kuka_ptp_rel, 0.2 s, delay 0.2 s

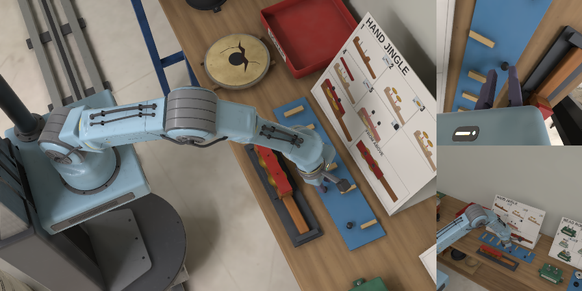R joints 40 52 19 95 -65 30 -116, 590 -304 48, 21 -26 -94, -78 -63 0, 22. Torso joints 537. Camera 253 -792 1454, 9 45 -89, 92 -38 -10

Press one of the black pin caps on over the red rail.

PTP_REL {A1 0.09, A2 -0.06, A3 0.08, A4 0.13, A5 -0.06, A6 -0.11, A7 -0.20}
